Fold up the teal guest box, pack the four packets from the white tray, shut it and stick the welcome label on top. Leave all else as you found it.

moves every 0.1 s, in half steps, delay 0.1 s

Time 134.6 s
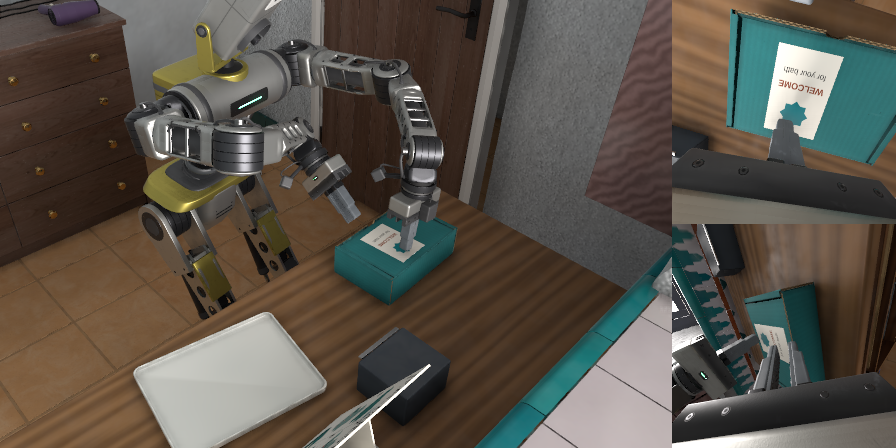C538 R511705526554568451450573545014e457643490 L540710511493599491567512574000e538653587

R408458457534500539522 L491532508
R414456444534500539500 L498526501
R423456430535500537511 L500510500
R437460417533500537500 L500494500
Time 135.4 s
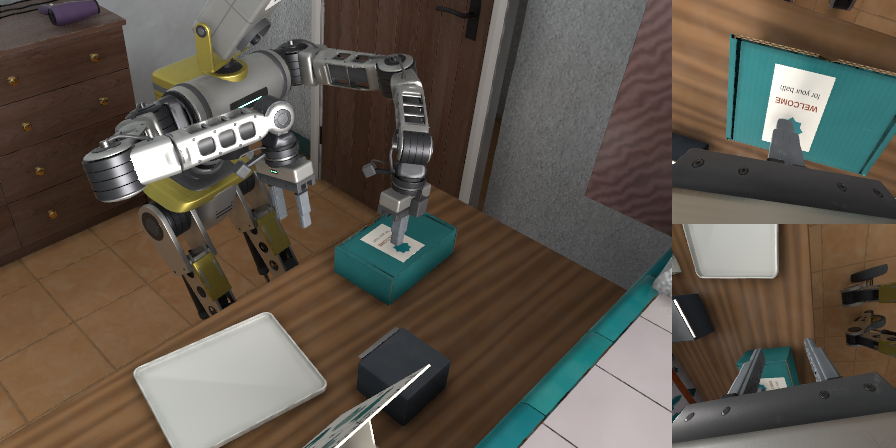C538 R484689500514598488427519565060e414644472 L536710514492599491567512574000e540652591

R496498493501502502500 L494532507
L500526500
L500510500
L500494500
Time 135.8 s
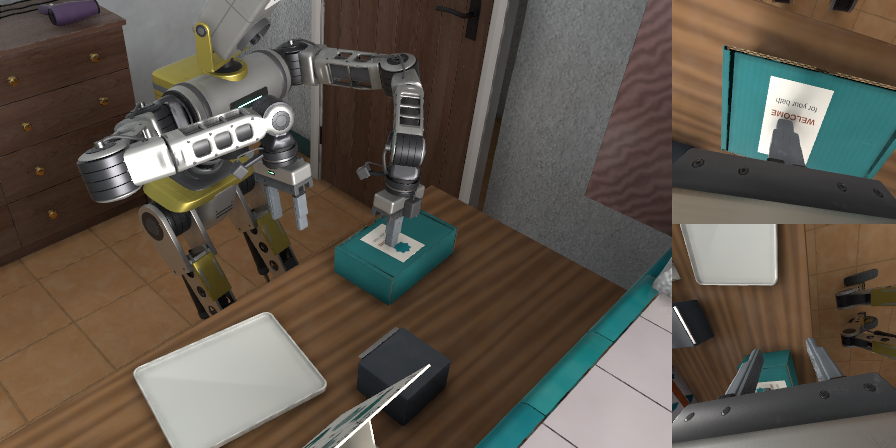C538 R483688499513598489427517566060e413644472 L535713515493599491566512574000e541653592

L497478503
L483478514
L472492525
L478516519
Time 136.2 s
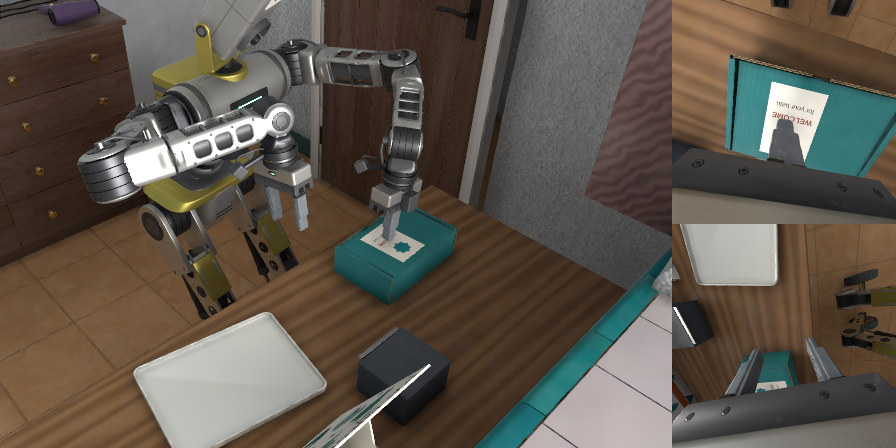C538 R483688499513598488427517566060e413644472 L532710518493599491567512574000e542651595

L492532506
L500528500
L500508500
L500494500
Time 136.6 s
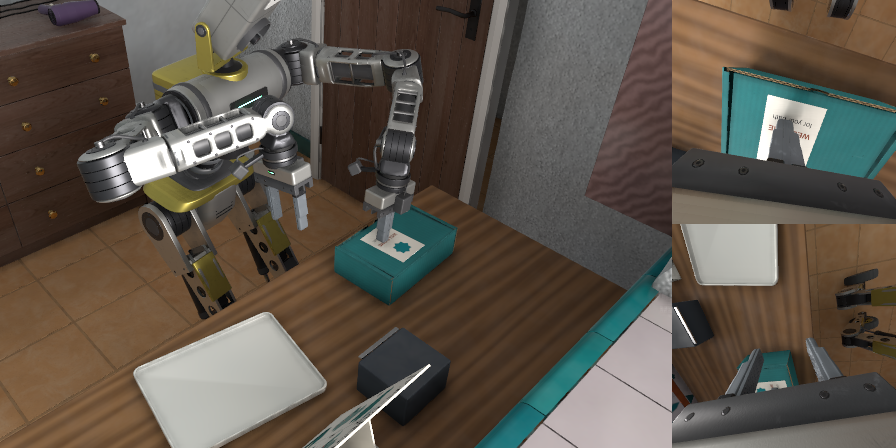C538 R483688499513598488427517566060e413644472 L531713519493599491567512574000e543652596

L498478501
L483476514
R500498500 L471492527
L480518519
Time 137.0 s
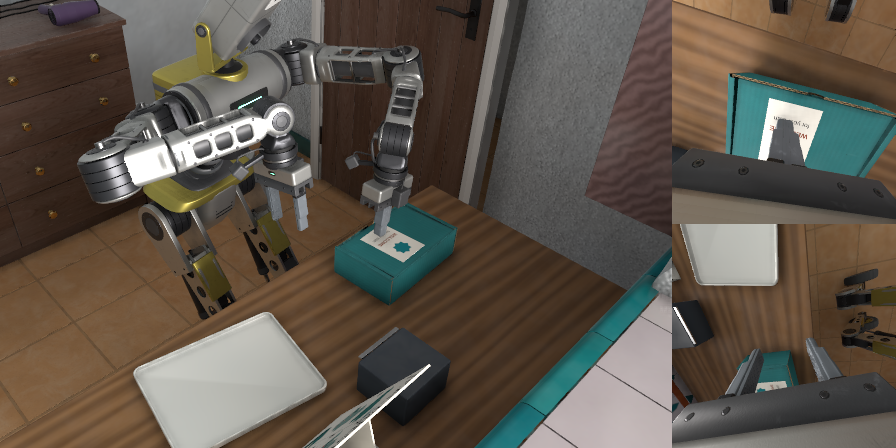C538 R483688499513598488427517566060e413644472 L527710522492599491567512574000e543650598

L494532507
L500526500
hold
hold
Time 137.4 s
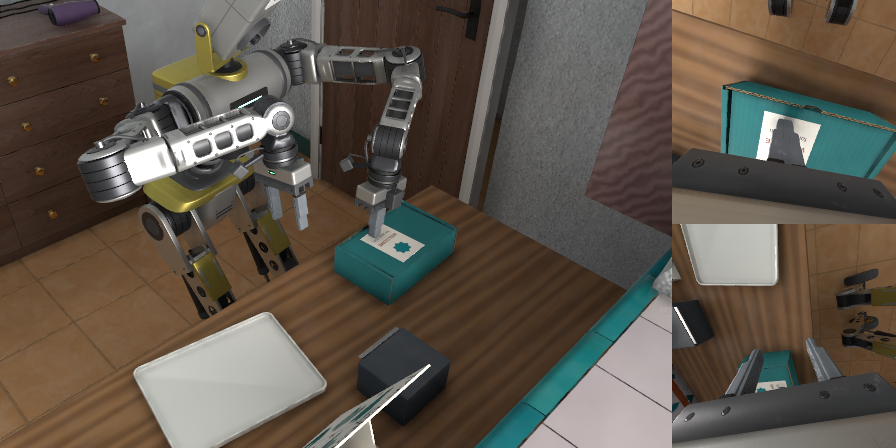C538 R483688499513598488427517566060e413644472 L526714523493599491566512574000e544651598

hold
hold
L500490500e498488501
L500468500
L505450506
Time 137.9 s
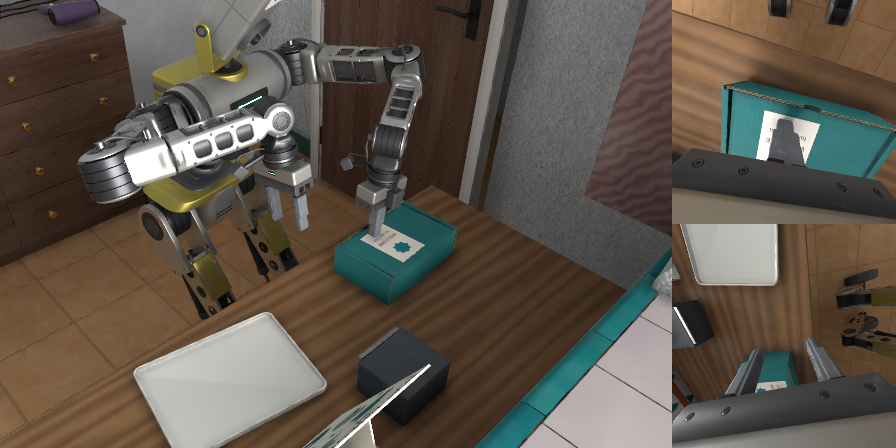C538 R484688499513599488427517566060e413644472 L527711523492599491566511574000e544649599

L513446514
L527456529502500499500
L539468545503500497513
L554474564503500497500
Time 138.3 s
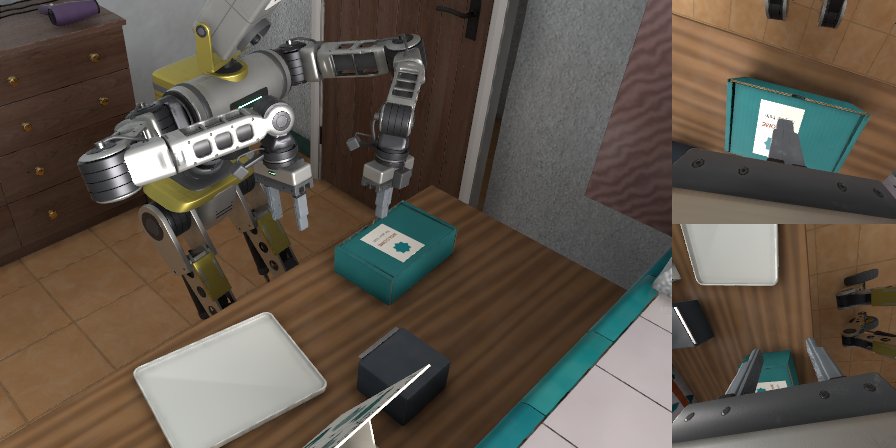C538 R484688499513598488427517566060e413644472 L532701529494600492567510574002e545645605

L567474578506500495523
L572472583507500496500
L572474583508500494515
L572474583506500493500
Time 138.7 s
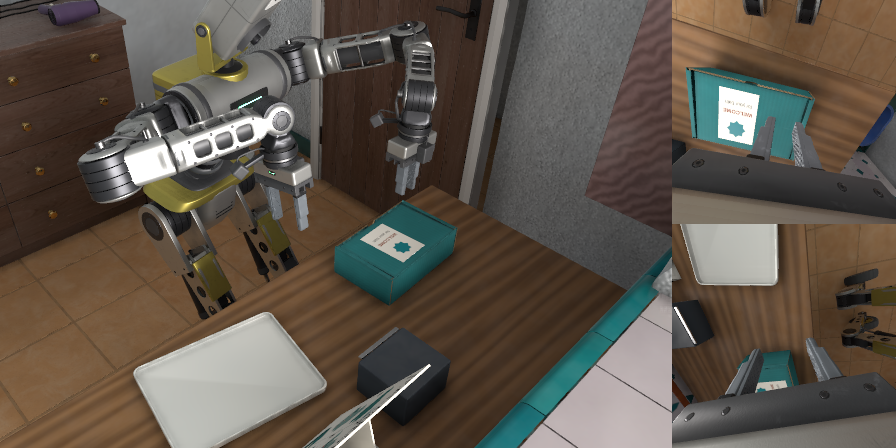C538 R484688499513598488427517566060e413644472 L547695546497600496567505574040e549643621

L566474580506500495520
L553480561505500497500e499490548
L536488540505500497500
L517494520
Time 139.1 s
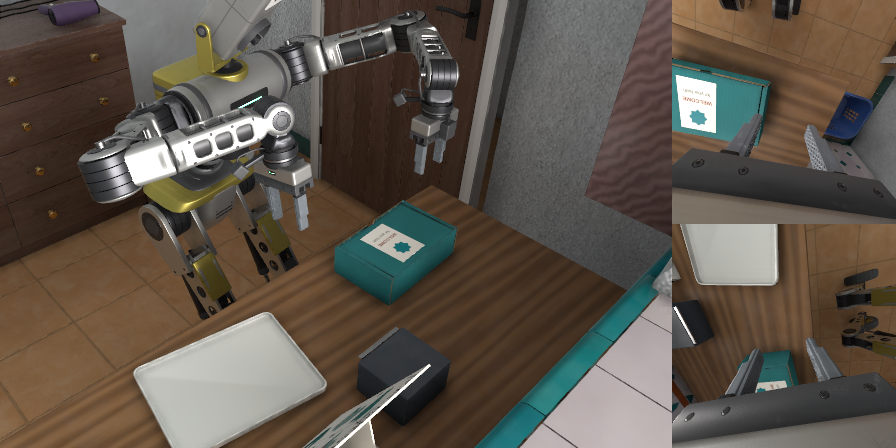C538 R483688499513598488427517566060e413644472 L559691560500600500567500574060e549641631

hold
hold
hold
hold
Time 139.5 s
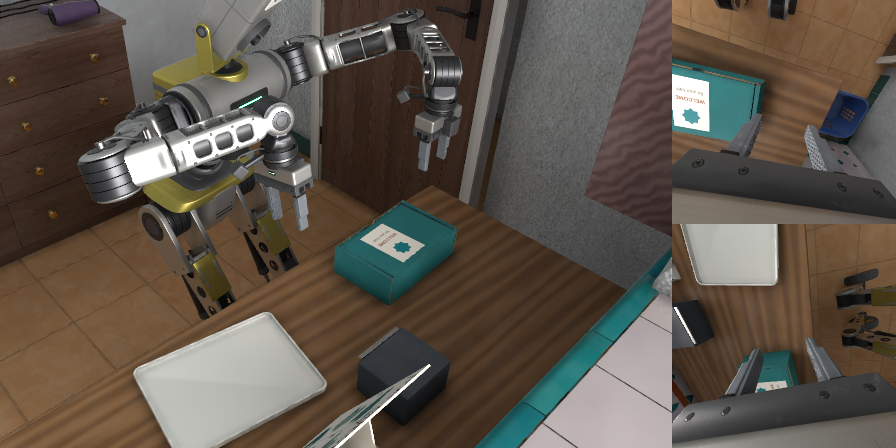C538 R484688499513598488427517566060e413644472 L559691561500600500567500574060e549641632

hold
hold
hold
hold
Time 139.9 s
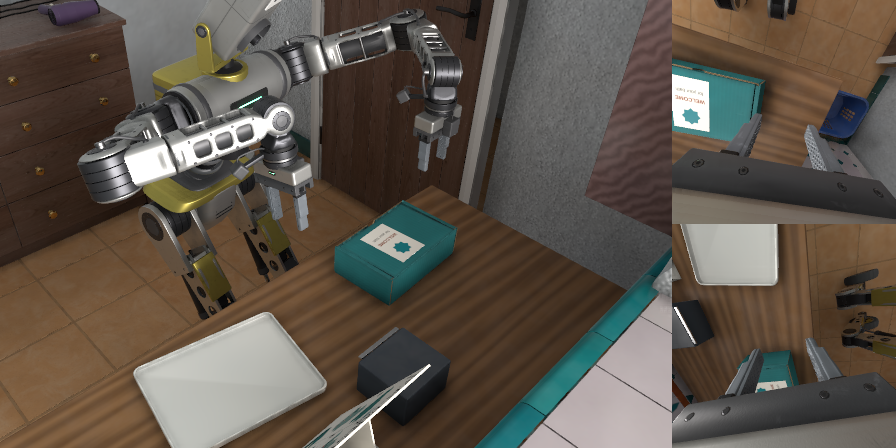C538 R484688499513598488427517566060e413644472 L559691561500600500567500574060e549641632

hold
hold
hold
hold
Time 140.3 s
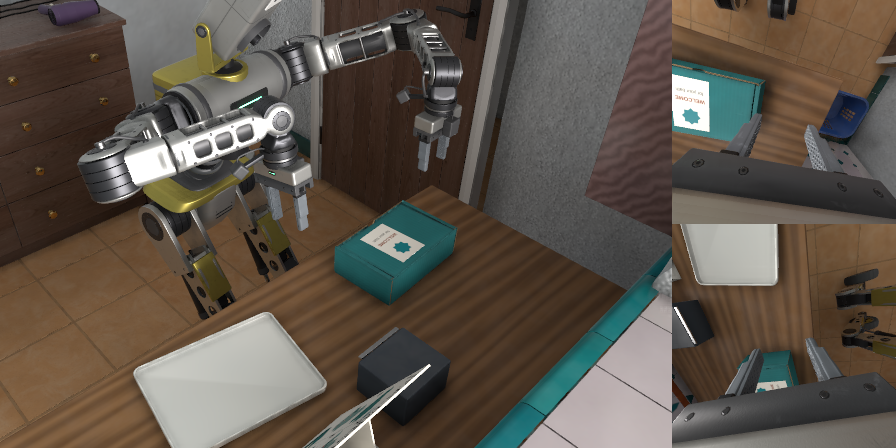C538 R484688499513598488427517566060e413644472 L559691561500600500567500574060e549641632

done
